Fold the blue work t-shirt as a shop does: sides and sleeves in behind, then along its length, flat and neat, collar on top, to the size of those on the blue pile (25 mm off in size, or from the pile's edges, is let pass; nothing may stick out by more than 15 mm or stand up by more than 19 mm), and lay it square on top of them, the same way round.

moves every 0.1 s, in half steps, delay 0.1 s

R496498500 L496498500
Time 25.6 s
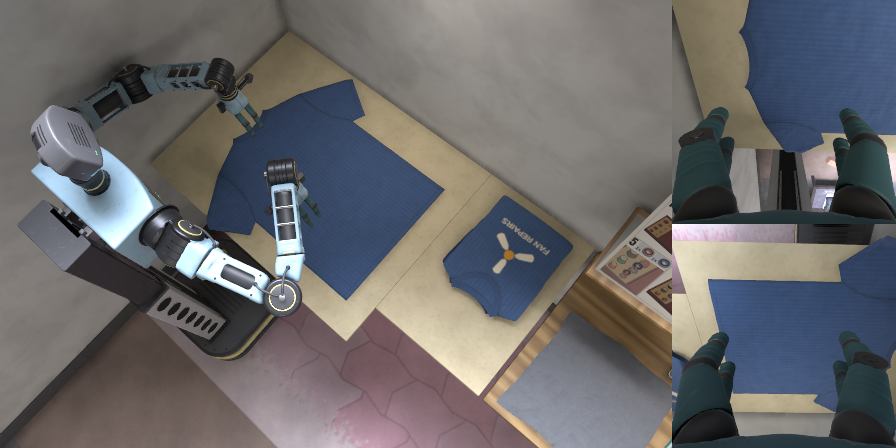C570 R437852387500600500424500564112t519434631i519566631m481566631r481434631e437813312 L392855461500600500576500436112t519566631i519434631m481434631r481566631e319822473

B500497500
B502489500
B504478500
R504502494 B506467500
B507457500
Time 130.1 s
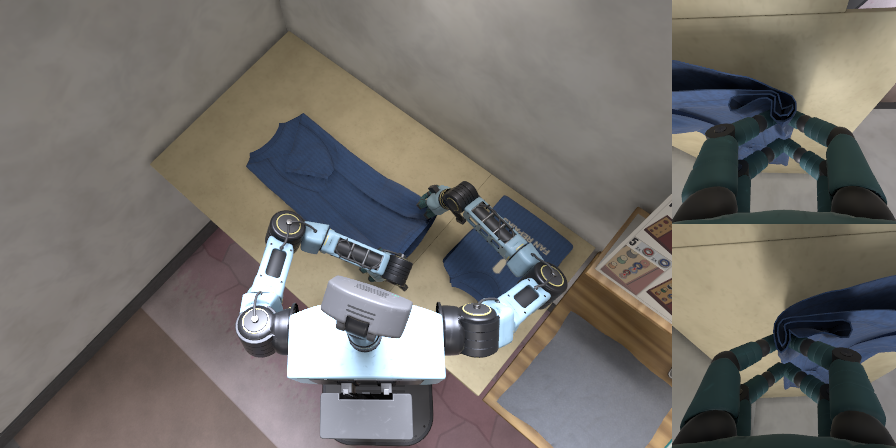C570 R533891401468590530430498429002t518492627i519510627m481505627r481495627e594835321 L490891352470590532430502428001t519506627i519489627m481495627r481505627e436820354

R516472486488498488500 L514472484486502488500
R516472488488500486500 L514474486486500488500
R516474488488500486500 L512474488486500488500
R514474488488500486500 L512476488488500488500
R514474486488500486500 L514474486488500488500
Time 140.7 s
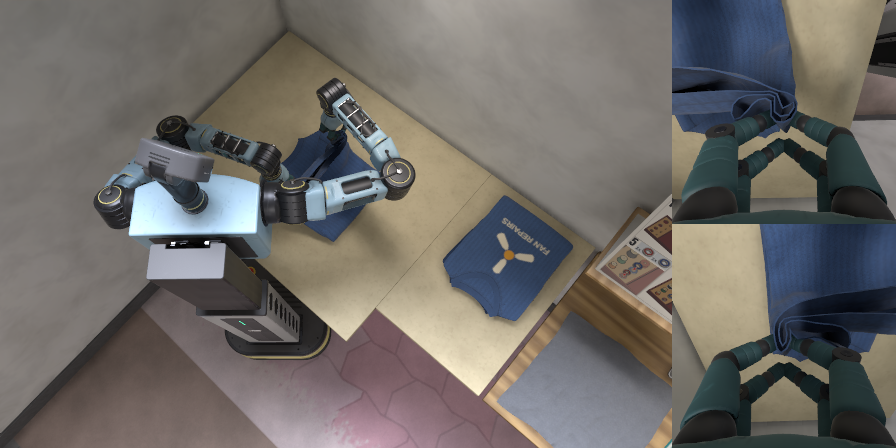C570 R463877459496600504430500428002t518492627i519510627m481505627r481495627e506829393 L419877410497600504431500428001t519506627i519489627m481495627r481505627e350835435

hold
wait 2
R496506504494500494500 L494506506494500494500e482498508
R492512510490500488500 L490510514490502490500
R490516516486502484500 L486516520486502484500
R488520520484502482500 L484518524484500482500
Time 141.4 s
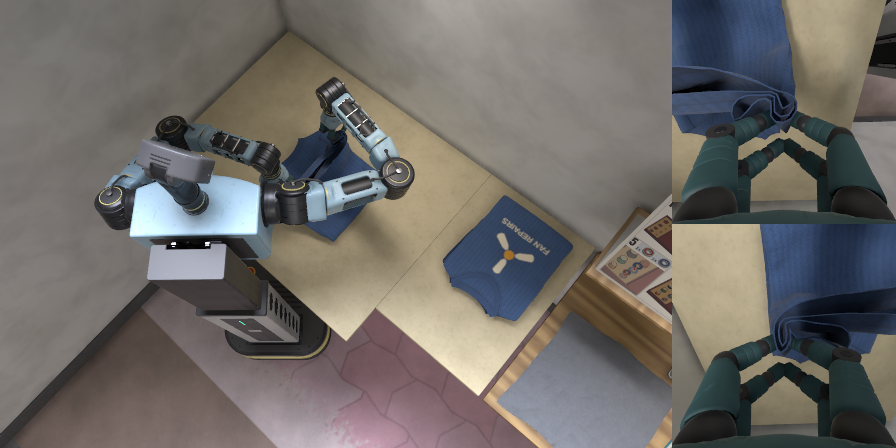C570 R463878459498600502430500428002t518492627i519510627m481505627r481495627e505831395 L419878411498600502430500428001t519506627i519489627m481495627r481505627e348835436

R490520520482500482500 L484520522482500482500
R490522518482500482500 L486522522482500482500
R490522518484500482500 L486524520484500482500
R488522516484500482500 L486524520484500482500
R488524516484500482500e462512550 L486526520484500482500
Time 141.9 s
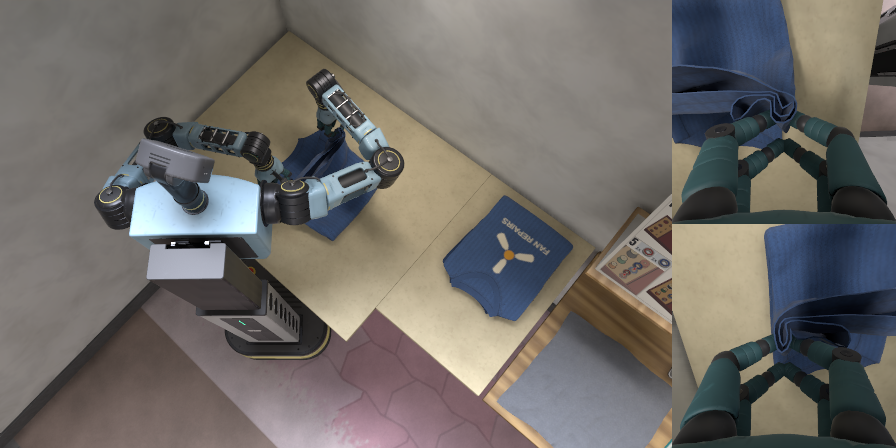C570 R462882463509599489430499429002t518492627i519510627m481505627r481495627e499838406 L417882415510599490430500428001t519506627i519489627m481495627r481505627e337841438

R488524516484500482500e462506550 L486526520484500482500
R488526518486500482500e462502548 L486526520484500484500
R488526518486500482500e462502546 L486528520484500484500
R488528516486498482500e458502546 L486528520484500484500
R488530516484498482500e456500546 L486532520484500482500
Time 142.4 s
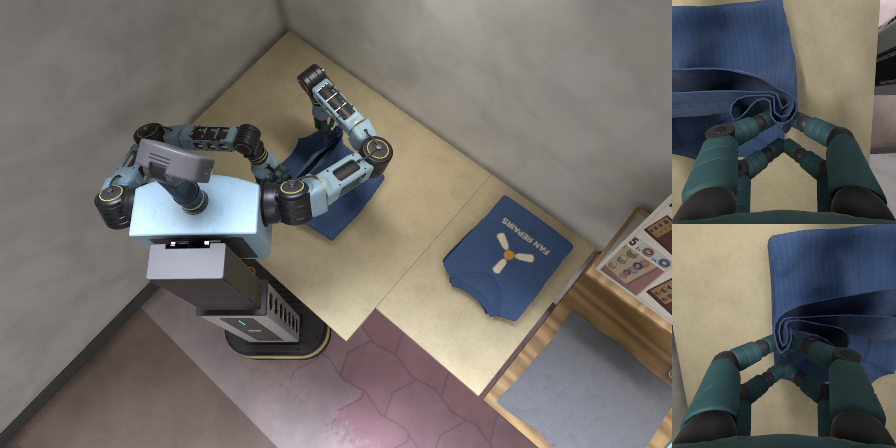C570 R460887467521595479430499429001t518492627i519510627m481505627r481495627e491840415 L414887419521595479430500428001t519506627i519489627m481495627r481505627e327847437

R488530516484498482500e456496544 L484534518484500482500
R488532516486500482500e454492546 L484534518484500482500
R488532516486500482500e452490544 L486534518484500482500
R488534516486500484500e450490542 L486536518486500484500
R488534516486500484500e446494541 L486536518486500484500
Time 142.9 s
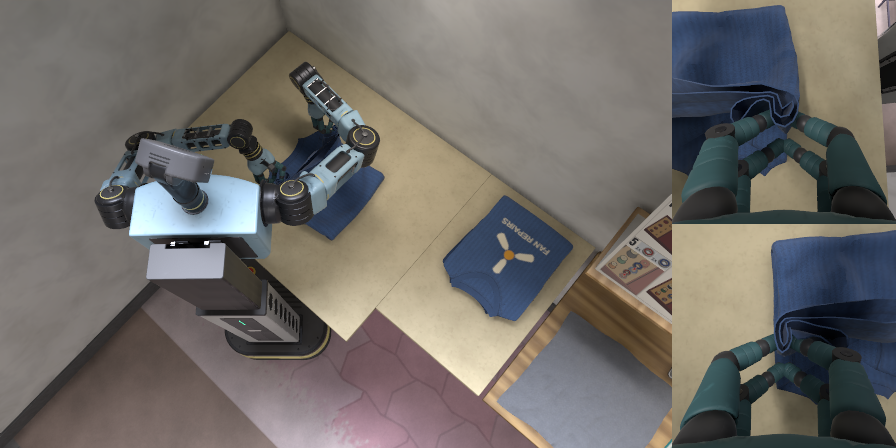C570 R458894470532589468430500429001t518492627i519510627m481505627r481495627e483839424 L412894423532589468430500429001t519506627i519489627m481495627r481505627e319852433

R488534516488500486500e446496539 L486536516486500486500
R488534514488500486500e444500535 L486534514486500486500
R490532512488500486500e444504529 L488534512488500486500
R490532510490500486500e442504529 L488534512490500486500
R492530510490498488500e442504525 L488532512490500488500
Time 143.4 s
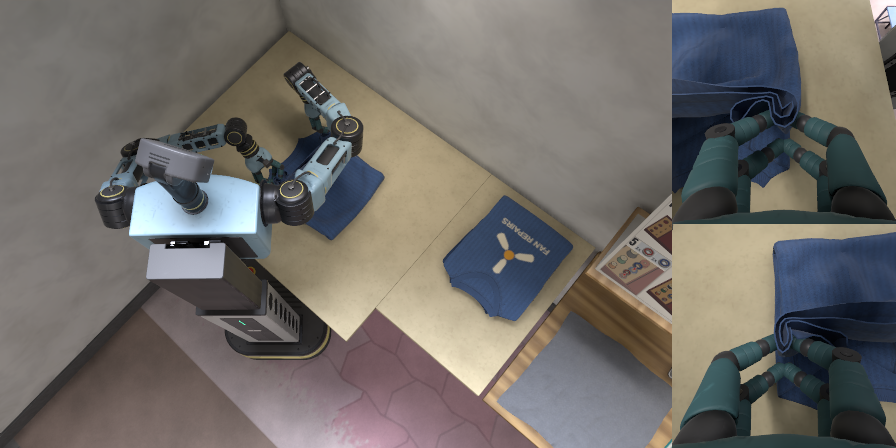C570 R456901473540582459430499429001t518493627i519510627m481505627r481495627e473838431 L410900427540582460430500429001t519506627i519489627m481495627r481505627e314857430

R492530508490498488500e440506523 L488532510490500488500
R492530508490498490500e436508523 L490532510490500490500
R490530508492500490500 L490532508490500490500
R490530508492500490500t500523486 L492532508490498490500
R492530506492500490500 L492532508492498490500
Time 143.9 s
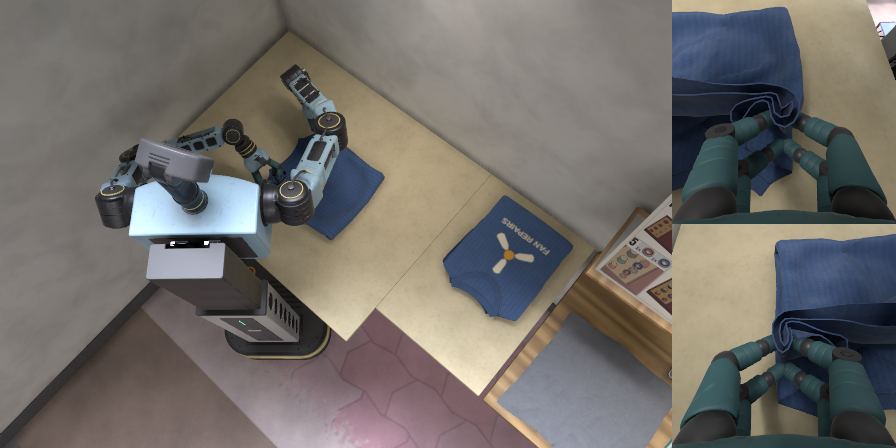C570 R455907475547575454430499429001t518493627i519510627m481505627r481495627e461840436 L408907429546576454430500429001t519506627i519489627m481495627r481505627e312861426

R492528504494500492500 L492530506492500492500
R494520502496500494500 L492522504496500494500
hold
hold
R500500496
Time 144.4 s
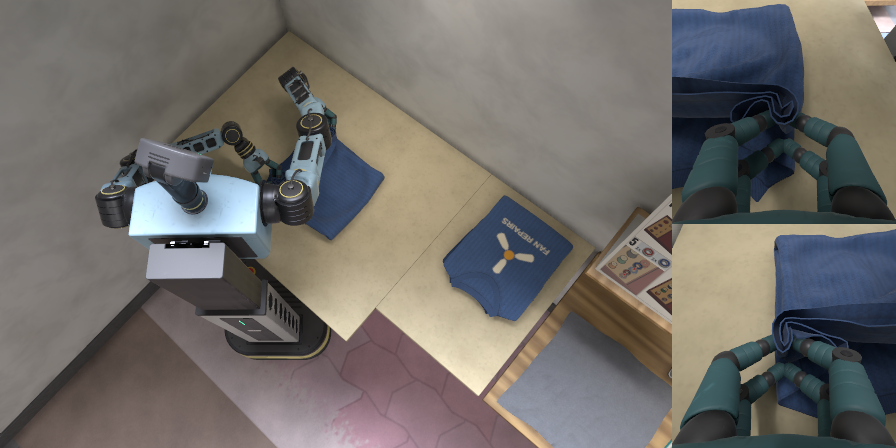C570 R454912477550571450430500429001t518493627i519510627m481505627r481495627e450843437 L407912430550571451430500428001t519506627i519489627m481495627r481505627e311864424

hold
hold
R500498496500498500500
hold
L500498498
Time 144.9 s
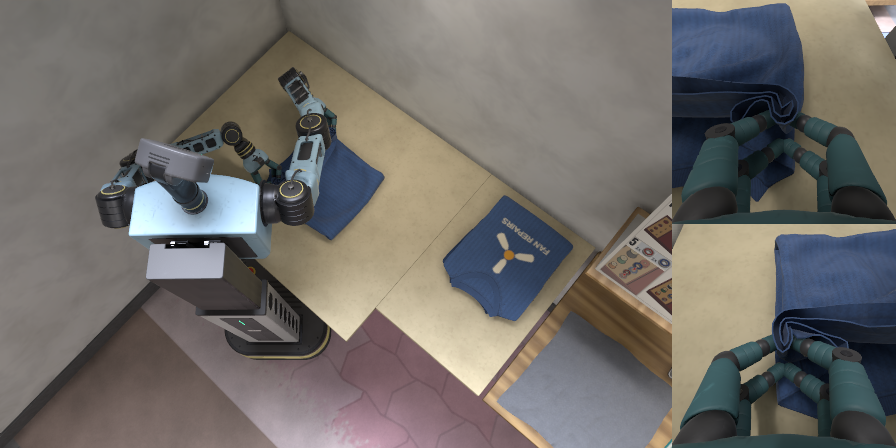C570 R454912477550571450430500429001t518493627i519510627m481505627r481495627e450843437 L407912430551571451430500428001t519506627i519489627m481495627r481505627e311864424

hold
L502498496
hold
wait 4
R498500500 L496502502
R494504504 L494504506
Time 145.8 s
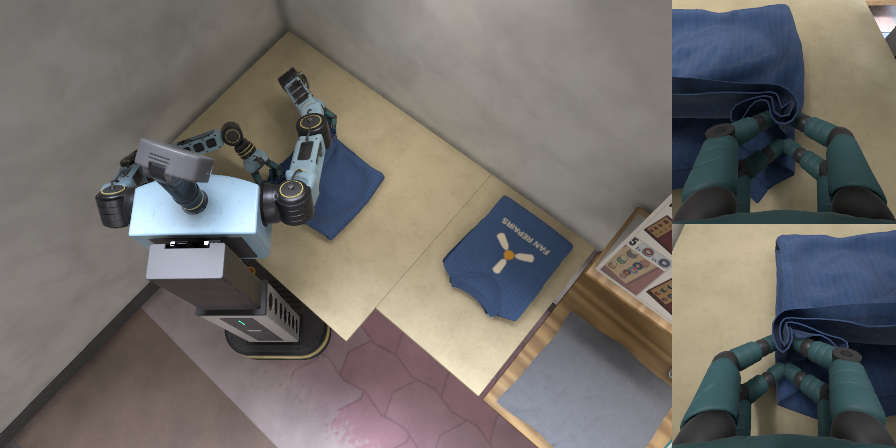C570 R454912476551571451430500428001t518493627i519510627m481505627r481495627e450843437 L408912430551571451430500428001t519506627i519489627m481495627r481505627e311864424

R492506508502500502500 L490506508500500502500
R492506510 L490508510
R492506510 L490508510502500502500
R494506508 L490508508
R496504506504500500500 L492506504502500502500
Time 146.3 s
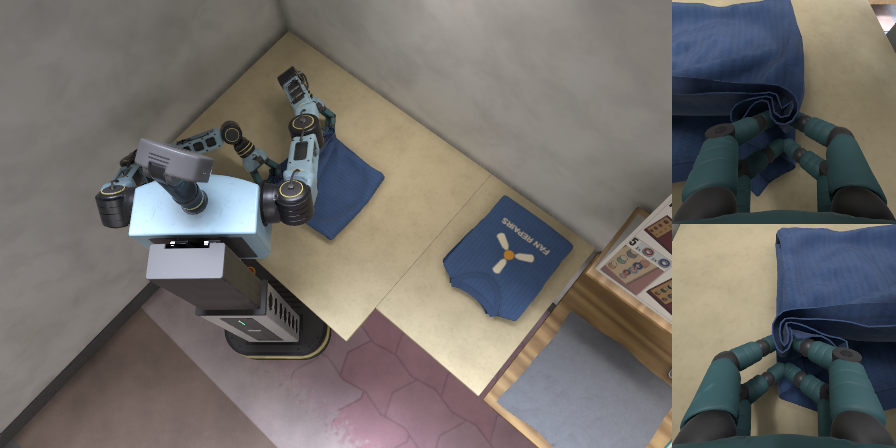C570 R453914479550571451430499429001t518493627i519510627m481505627r481495627e443844437 L406913432550571451430500428001t519506627i519489627m481495627r481505627e311863424

R498500504504500502500t500522487i500469478m500468475r500532475 L492502500502500502500t500479487i500532478m500532475r500468475
R502498502t500517491i500475485m500474482r500526482 L494500498504500502500t500484491i500525485m500526482r500474483
Rt500515493i500478488m500477485r500523485 L494500496t500486494i500521489m500522487r500478487
R504498500502500502500t500510496i500484493m500484491r500516491 L494500496504500502500t500492497i500516494m500515492r500485492
R502498500504500502500t500498501i500498500m500501500r500499500e506498502 L492500494502500504500t500504501i500502500m500499500r500501500
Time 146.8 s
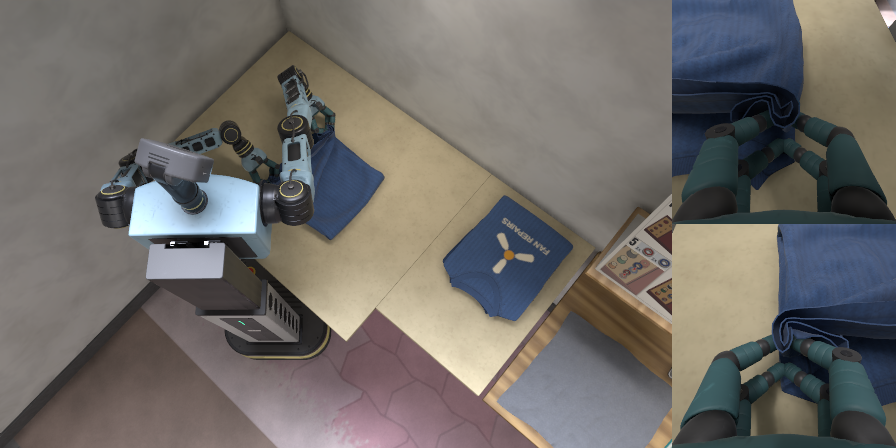C570 R452914480549573452430500429002t518493628i519510627m481505627r481495627e436844437 L405914433549573452430500428001t519506627i519489628m481495628r481505628e310863424

R502498502t500489503i500507503m500512503r500487503e512496500 Lt500512503i500494503m500487503r500513503
R504496502504500502500t500487503i500510503m500514503r500486503e516496502 L494498496502500504500t500513503i500492503m500487503r500513503e496492506
R504496500502500504500t500485503i500513503m500514503r500486503 L494498496t500515503i500488503m500486503r500514503
R502498500502500504500t500492501i500509502 L494498496504500502500t500508501i500492501m500491501r500509501
R502498498t500494500i500507501m500508501r500492501 L494500494t500506500i500493500m500492500r500508500
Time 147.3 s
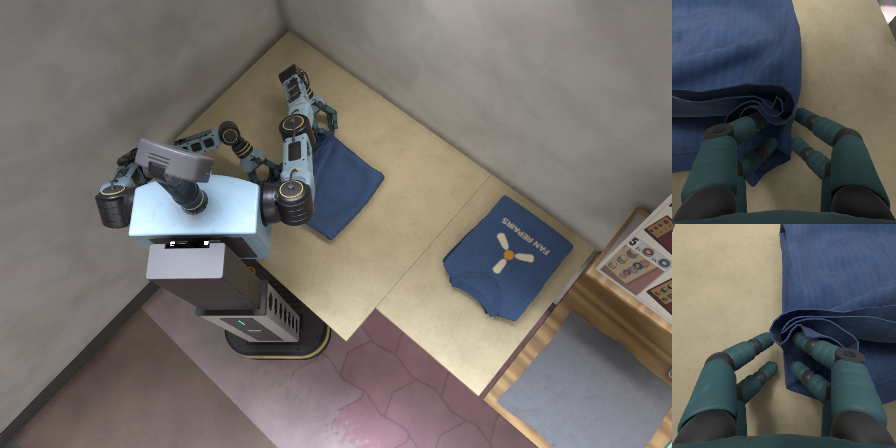C570 R453914482548574453430500429022t518481631i519518631m481517630r481483630e438844437 L404914432548575453430500428021t519519631i519482631m481483631r481516631e309862425

R502498498502500502500t500496500i500505500m500507500r500493500 L494500494502500502500i500495500m500494500r500506500
R502498500504500502500t500496500i500505500m500507500r500493500 L494500494502500502500t500504500i500495500m500494500r500506500
R502498500t500496500i500505500m500506500r500494500 L494500496502500502500t500505500i500495500m500494500r500506500
R504498500504500502500t500496500i500505500m500505500r500495500 L494498496504502502500t500505500i500495500m500494500r500506500
R504496500504500504500t500495500i500505500m500505500r500495500 L494498496t500505500i500495500m500495500r500505500
